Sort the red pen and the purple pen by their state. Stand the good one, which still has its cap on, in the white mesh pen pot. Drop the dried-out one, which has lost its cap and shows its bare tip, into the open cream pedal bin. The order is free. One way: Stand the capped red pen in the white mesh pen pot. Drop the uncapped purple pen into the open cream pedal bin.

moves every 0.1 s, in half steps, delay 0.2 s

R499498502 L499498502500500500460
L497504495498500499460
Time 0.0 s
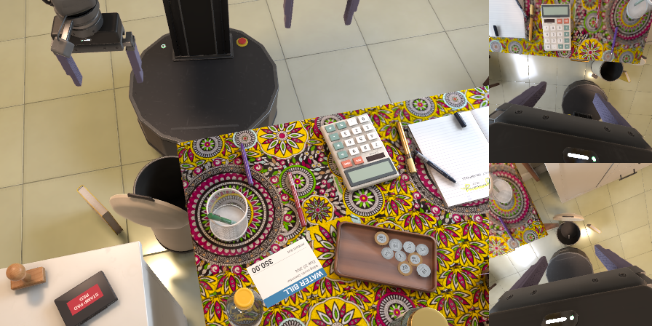C562 R434678394500600500400500493110e401582467 L538668423500600500400500493110e537575504

L490510484496498499460
L487520463493496499500
L486528433488494498500
L486532415486494498460
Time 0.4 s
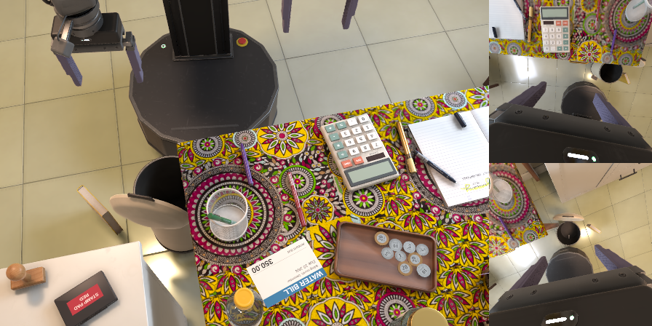C562 R434678394500600500400500493110e401582467 L537671418501600497400500491104e537576501

L488534406484494497460
L489534404484494497460
L489534404483494499463
L492536404483494499500
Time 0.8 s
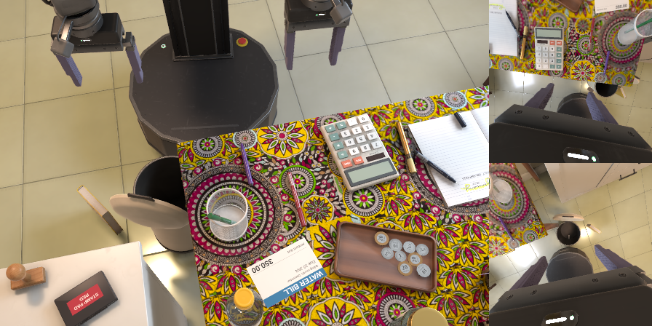C562 R434678394500600500400500493110e401582467 L535678401503599489401501487072e536579490

L493536405484494497500
L495538407483494496500
L495540404481494497500
L496540405483494499500
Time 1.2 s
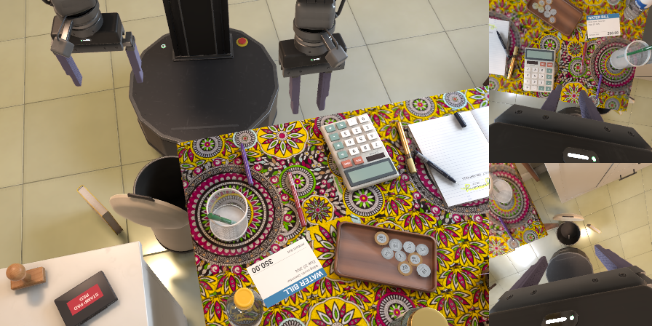C562 R434678394500600500400500493110e401582467 L533688377505597477402501482040e533589471

L499542408484492497500
L501544409484494497500
L500548411486496498500
L502552418
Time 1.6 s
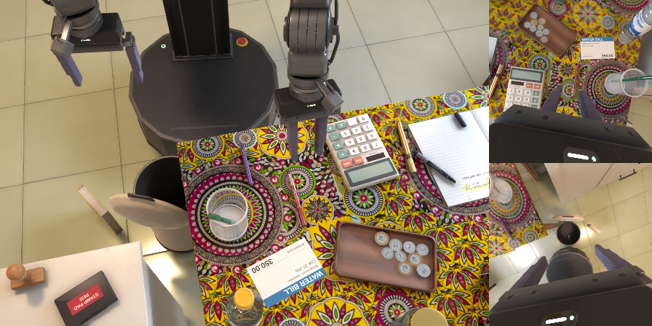C562 R434678394500600500400500493110e401582467 L532698356508594467403500477040e529601457

L506554424
L505546441
L505532463
L504516483
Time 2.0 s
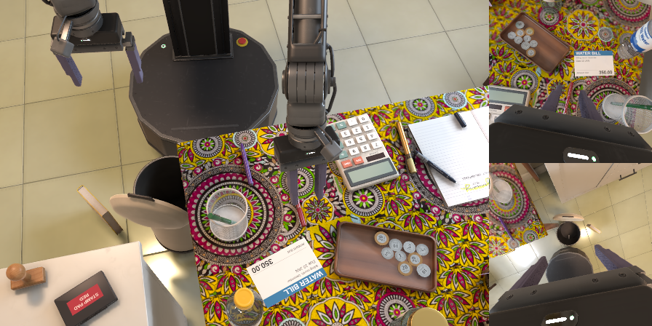C562 R434678394500600500400500493110e401582467 L533708341508593465403500476040e527617447

L501504496
hold
hold
hold
hold
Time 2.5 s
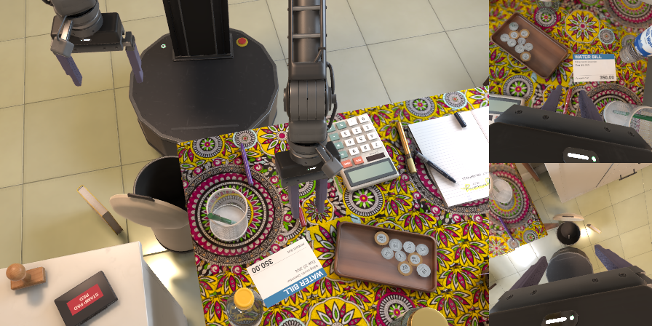C562 R434678394500600500400500493110e401582467 L534712337509593464403500476040e525626444

hold
L500496503
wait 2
L497500503
L497508503
L497520500500502500500
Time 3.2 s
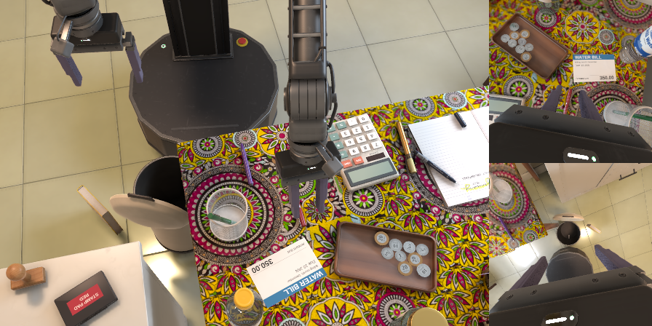C562 R434678394500600500400500493110e401582467 L534711337509593464403500476040e525626444

L498540499498504499500
L497552497498504499500
L498550499500504500500
L500536500
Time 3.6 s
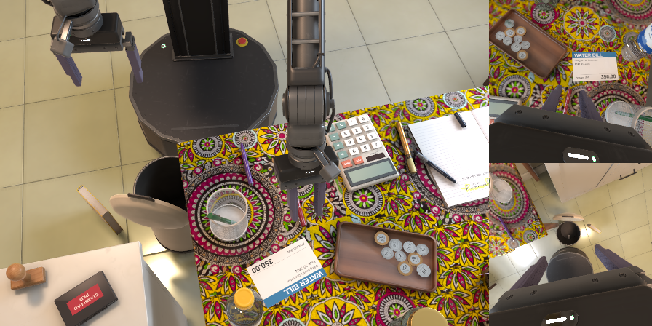C562 R434678394500600500400500493110e401582467 L533718337508593463402500478040e525631442

L499522502
L499510502
L499504502
hold
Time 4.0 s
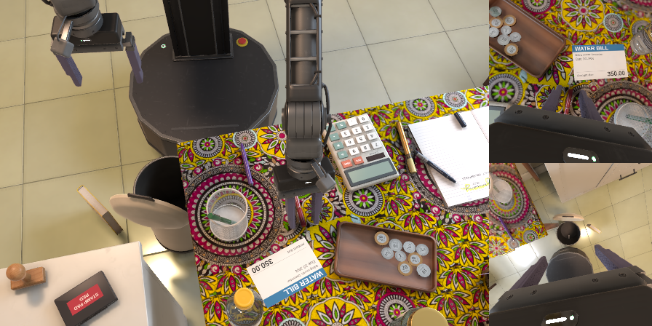C562 R434678394500600500400500493110e401582467 L533726336508593463402500479040e524636441

hold
L500496503500500500460
hold
hold
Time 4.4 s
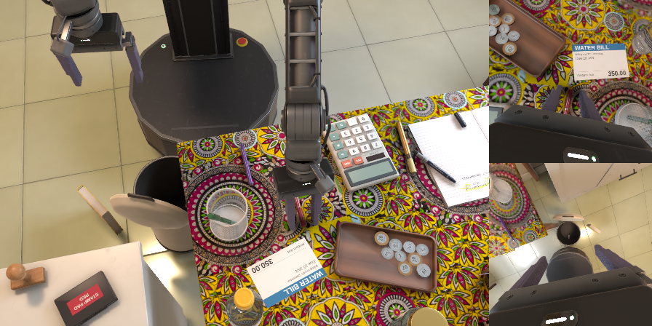C562 R434678394500600500400500493110e401582467 L533726336508593463402500479040e524636441

hold
hold
hold
hold
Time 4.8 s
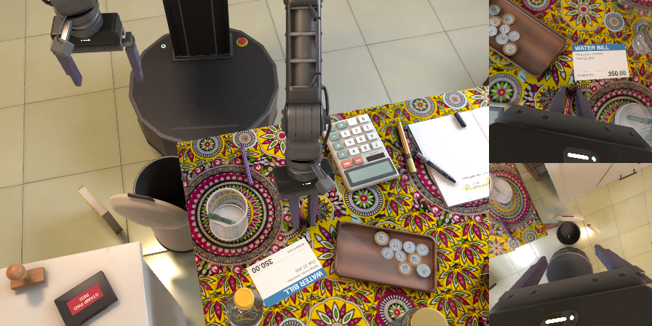C562 R434678394500600500400500493110e401582467 L533726336508593463402500479014e524636441

hold
hold
hold
L499482502
L499466502497500500500
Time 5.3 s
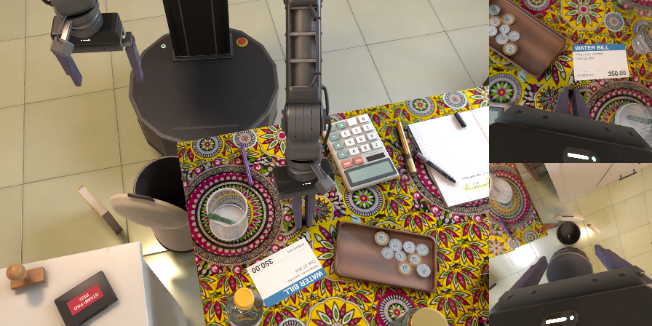C562 R434678394500600500400500493110e401582467 L533726336508593463402500479011e524636441

L496448499486500501500
L495438496473502504500
L494432495466502503500
L491432495463502503500
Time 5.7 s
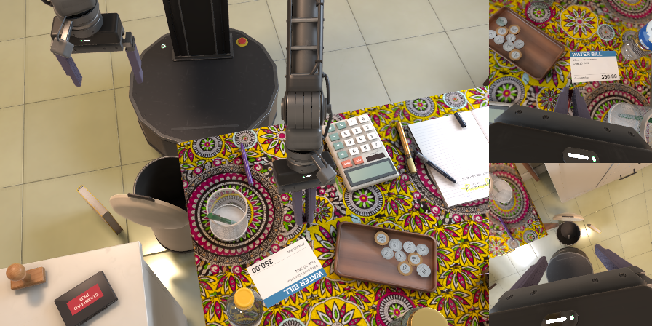C562 R434678394500600500400500493110e401582467 L533716335507588454402497480011e527623445

L487432494463504503500
L485434496464504506500
L483432496464504506500
L478432495463502503500
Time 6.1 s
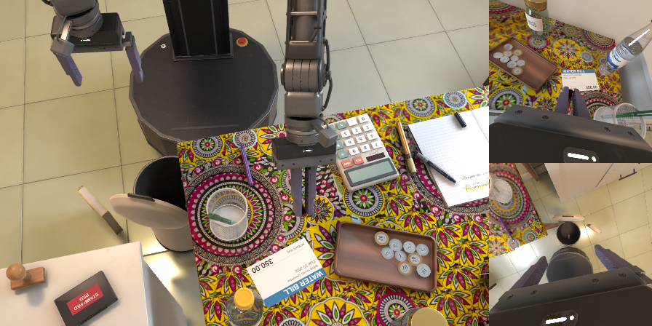C562 R434678394500600500400500493110e401582467 L530703334504574433402490484011e527610451

L475434495463502503500
L473432495462502505500
L470434495461502503500e448486506
L467436496461502503500e452494501
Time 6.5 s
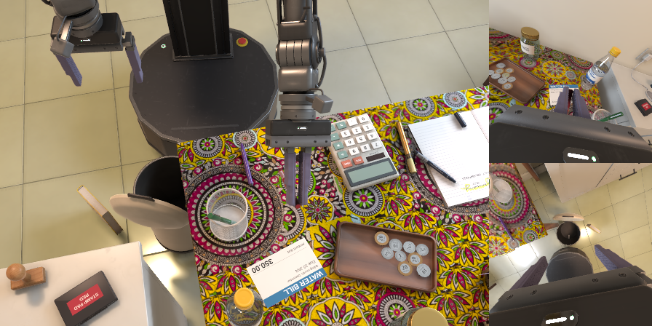C562 R434678394500600500400500493110e401582467 L526689333500553415402483490011e519600455

L463440497462502505500
L457444498462502505500
L452450498461504503500
L446458499462504502500
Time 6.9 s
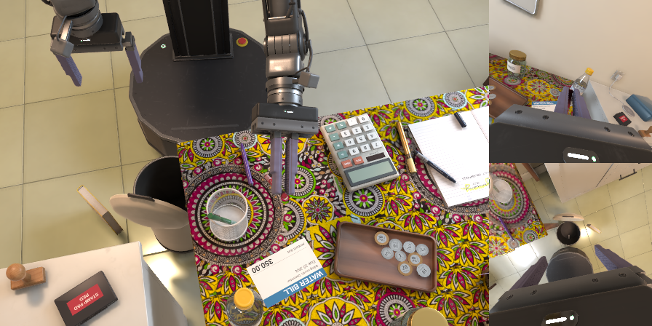C562 R434678394500600500400500493110e401582467 L517674332497523403403477498011e508598456

L443470499463502503500
L445484500465502504500
L456496502476502503500
L472504502487500502500
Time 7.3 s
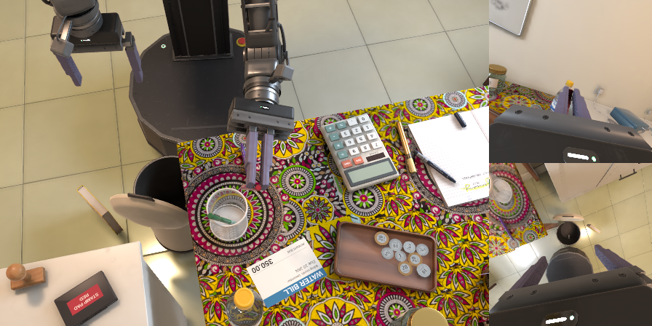C562 R434678394500600500400500493110e401582467 L505667331494496400403476507011e502604452

L485504503
hold
hold
hold
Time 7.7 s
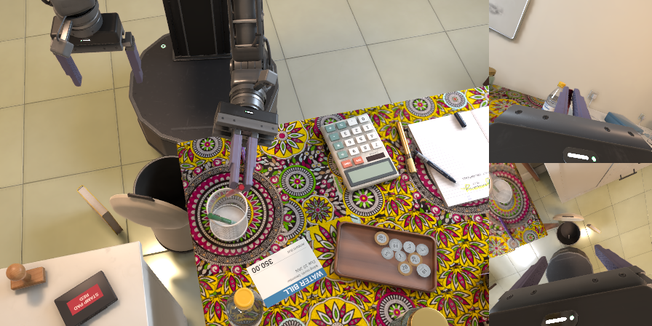C562 R434678394500600500400500493110e401582467 L501668331494490401403475508011e500608450

hold
L500508500
L499520502
L500538503e490534484
L502552501498500499500
L502562501
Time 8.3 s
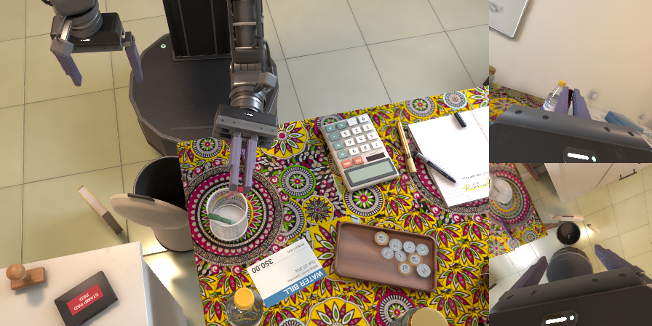C562 R434678394500600500400500493110e401582467 L500672331494490401403475508011e499611448

L500564503
L500564503
L500558503
L500546503
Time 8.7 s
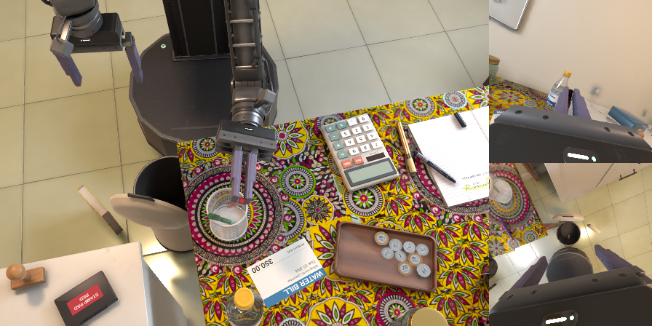C562 R434678394500600500400500493110e401582467 L501686331494489401403476508011e498623444

L500534503
L500522503
L502512501
hold
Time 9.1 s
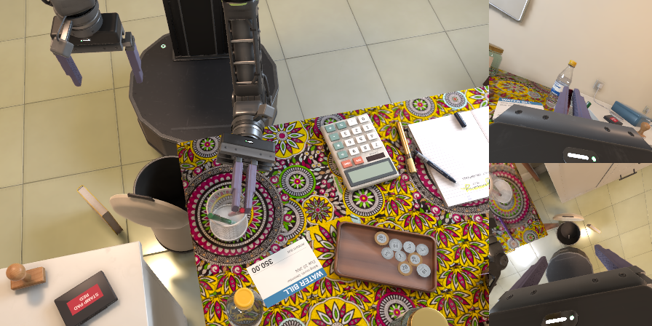C562 R434678394500600500400500493110e401582467 L501695331494490401403476508011e498629442

hold
L500500503500500500515
hold
hold
hold
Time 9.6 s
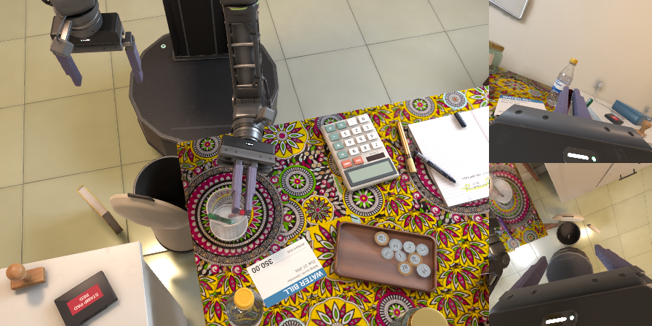C562 R434678394500600500400500493110e401582467 L501696331494489401403475508011e499631441

hold
hold
hold
hold
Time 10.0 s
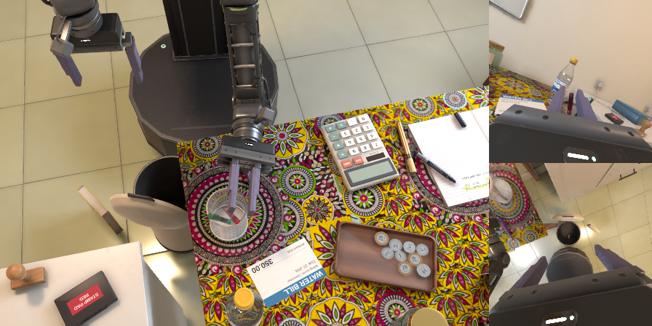C562 R434678394500600500400500493110e401582467 L501697331494490401403476508026e498631441

hold
R514502499498500499460 L503494515
R532506493497498500460 L510492532503500500500
R556510487497496500460 L532490548507500498500
R576514481496496499460 L557492559513502500500e515448513
R587520477494496500460 L576496556521502500500
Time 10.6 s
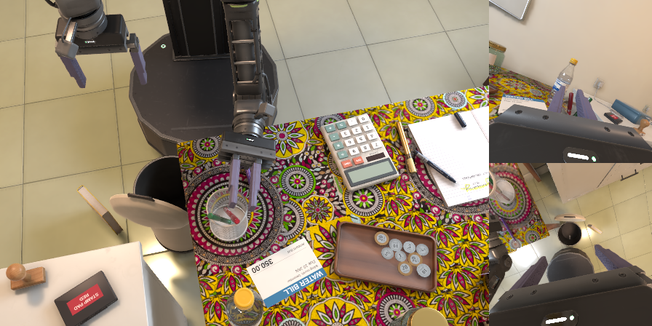C562 R437679393500600499400500493108e403583466 L502696334494491401403476508026e499628442

R593522477493494499460 L589502546528500498500
R593524477494494498460 L598506536531500497500
R590526477494494498500 L602508528533500499500
R589530475493494499500 L601510523533500499500
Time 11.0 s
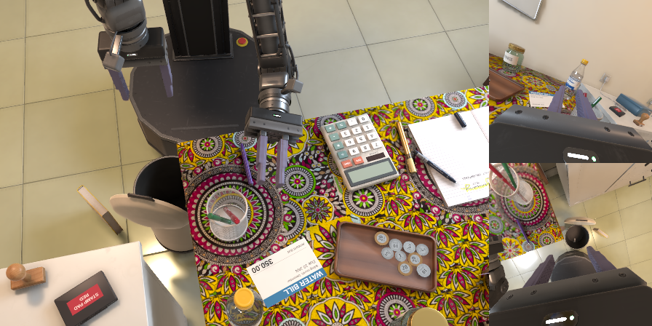C562 R458684387500600496401500489067e416590457 L520696347494509401403476504026e507612447

R587532477493496499500 L601510520531500497500e546470520
R585534477494496498500 L602510518532500496500e543478518
R583538476494494498500 L602510516534500497500e547482519
R582544477493494499500 L602510516533500499500e550490516
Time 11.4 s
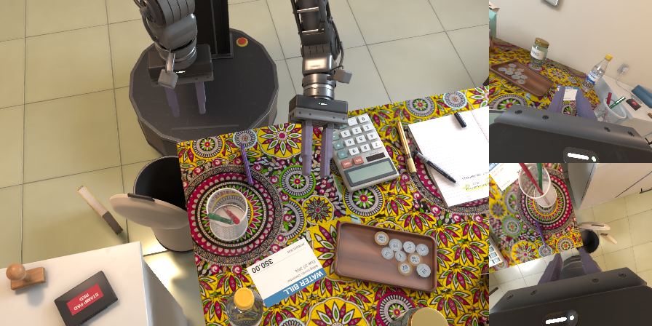C562 R478691382501600492401500485041e430600451 L543699352494533406403477498026e518605452

R578552479491494498500 L601510517533500499500e548500512
R564560483 L597508519531500497500e542508506
R548564486497496497500 L591506519529500496500e533516499
R529552490 L564506517523500498500
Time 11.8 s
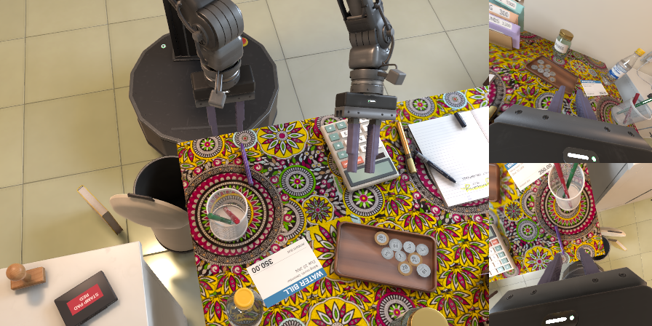C562 R494700377502599488402499481041e440611448 L563701354494553415403478493026e526603455

R510534498 L538504514514500499500
R500516500 L516498509
R499504502498500499500
hold
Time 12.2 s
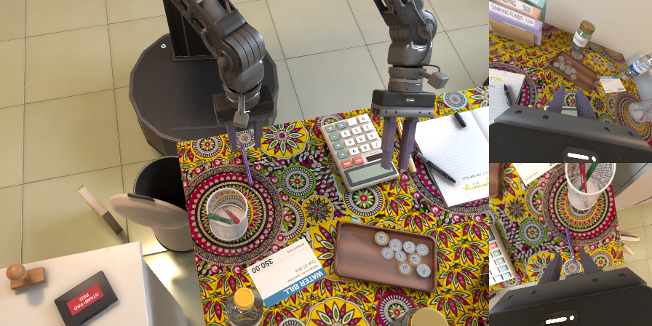C562 R502712375503599487402500479041e446622446 L579703358495566425402481490026e532606454

hold
hold
R497498503 L496498502
R496496505 L494498500
hold
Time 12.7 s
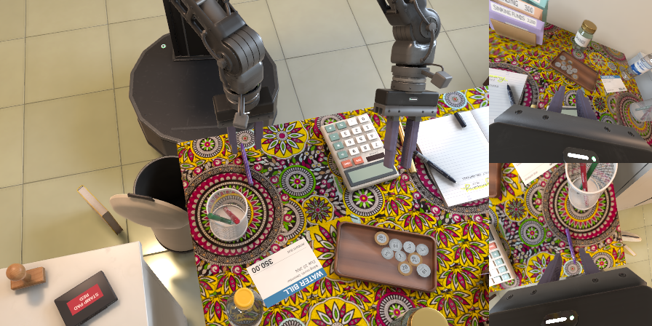C562 R502712375503599487402500479041e446622446 L579703358495567426402482490026e532606454

hold
hold
R495506506
R492520512
R491538516499498502500
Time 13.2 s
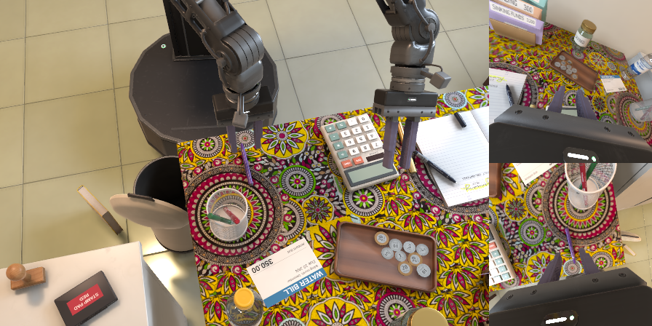C562 R502712375503599487402500479041e446621446 L579703358495567426402482490026e532606454

R493552518
R494550513498498499500
R495538506
R497524503
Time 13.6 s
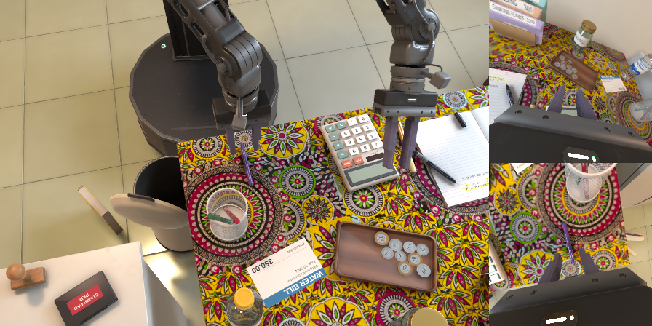C562 R501722378503599486402500478041e446622446 L579703358495567426402482490026e532606454

R499514502
R499504502500500500500
hold
hold
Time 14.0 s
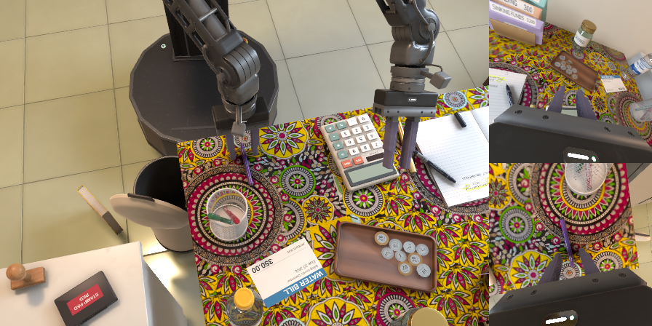C562 R500727378503599486403500478041e446624445 L579703358495567426402482490026e532606454

R499498502500500500460
hold
R497498503
hold
hold
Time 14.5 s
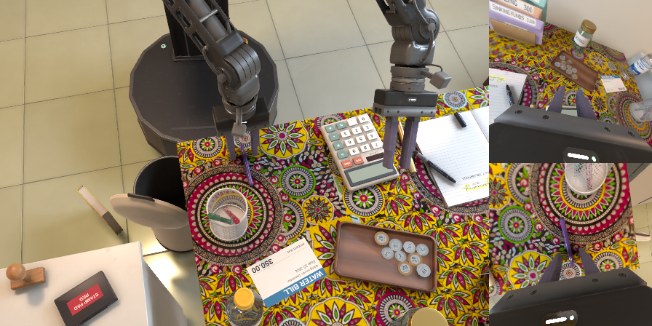C562 R501727378503599486403500478041e446624445 L579703358495567426402482490026e532606454

hold
hold
hold
hold
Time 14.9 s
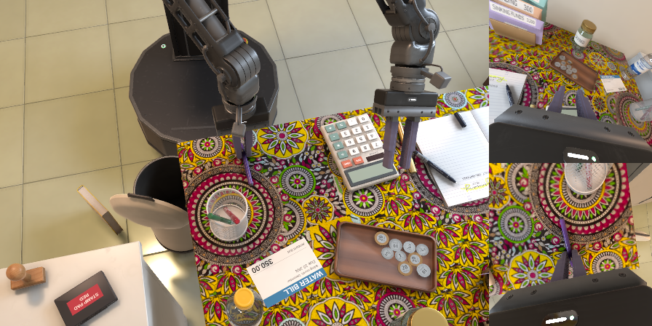C562 R500727379503599486403500478009e446624445 L579703358495567426402482490026e532606454

hold
R496484502
R490466502
R474444506
R451434511503500500500
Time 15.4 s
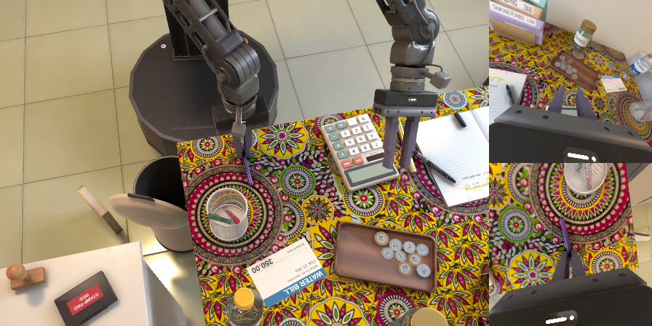C562 R500726379503599486403500478009e446623445 L579703358495567426402482490026e532606454

R427444515
R408466519504500501500
R399484520506500502500
R398496521
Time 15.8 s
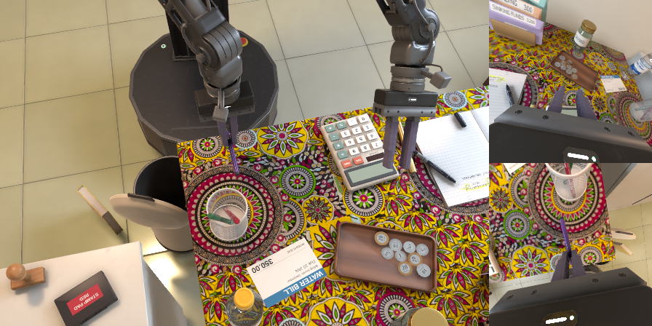C562 R488713381503599487403500478009e434606448 L579703358495567426402482490026e532606454

R397504523504500501500
R397508523504500501500
R398514524506500502500
R404522527
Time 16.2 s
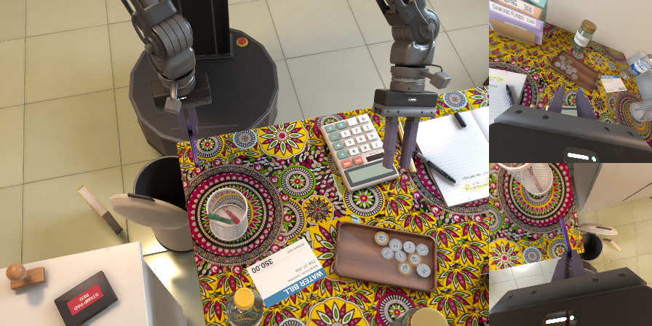C562 R465713385503599490403500477009e420598450 L579703358495567426402482490026e532606454

R415540530504500501500
R428558536504500501500
R448574540504500501500
R468584541
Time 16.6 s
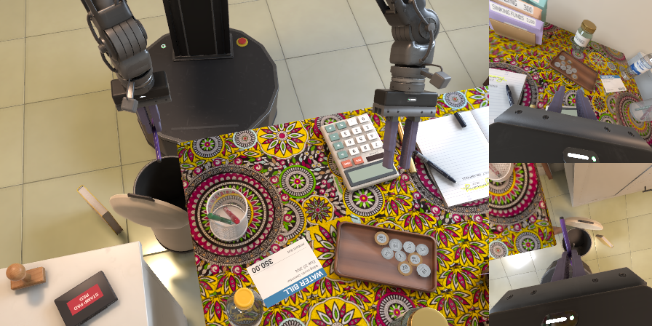C562 R445720391502600494403500478009e411597450 L579703358495567426402482490026e532606454

R481592539503500503500
R492594535504500501500
R495596530
R496598523503500500500
